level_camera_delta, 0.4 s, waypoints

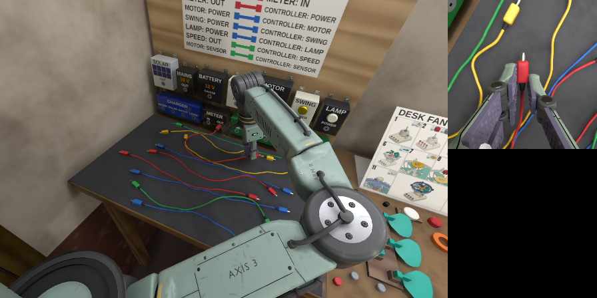R 132 461 490, 22 97 5, 23 0 -97, 12. Base. Camera 523, 5 68 73, 100 -8 0

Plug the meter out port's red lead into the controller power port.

R448485547500437499488 B500500500
